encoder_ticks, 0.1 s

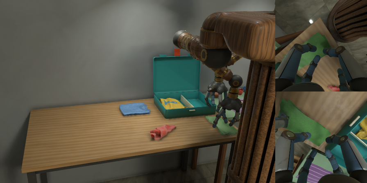R joints 33 98 -126 113 -98 54 -87, 574 -138 111, 0 0 -100, 98 -22 0, 74, tips 0 -60 179, 35 0 179, 0 34 179, -35 0 179. L joints -3 91 -126 115 -107 57 -49, 391 -126 71, 2 0 -100, -99 -14 -2, 19, tips 0 22 179, 35 0 179, 0 -17 179, -113 0 177. Torso joints 410. Base. Camera -897 902 872, 89 -28 -37, -29 -96 3
2422,3161,612,3337,936,2658,1060,74,0,-60,179,35,0,179,0,34,179,-35,0,179,2017,3084,609,3352,826,2698,1487,19,0,22,179,35,0,179,0,-17,179,-113,0,177,410,0,0,2048

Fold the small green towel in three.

2419,3162,608,3332,939,2654,989,75,0,-60,178,36,0,179,0,35,178,-35,0,179,2015,3086,603,3340,839,2687,1427,20,0,22,179,35,0,179,0,-16,179,-113,0,177,410,0,0,2048
